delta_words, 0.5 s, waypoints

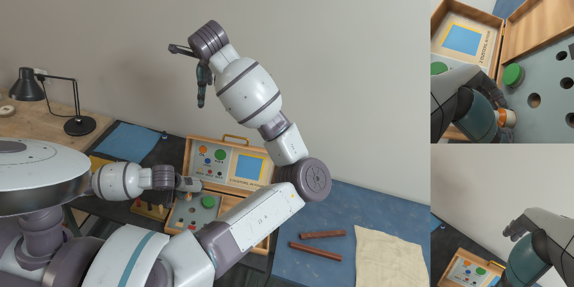R 15 539 861, 0 100 0, 25 0 97, 119, tips 21 -14 152, 30 130 154, 6 130 155. L -37 1043 816, -12 94 32, -93 1 -37, 44, tips 22 -26 153, 30 -90 155, 6 -90 155. Base. Camera 1096, 5 67 74, 100 -8 0

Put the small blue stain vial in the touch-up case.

L left 31 up 81 away 18 cw 6 tipright 2 open 13t500506500i500494500m500493500 B500500500
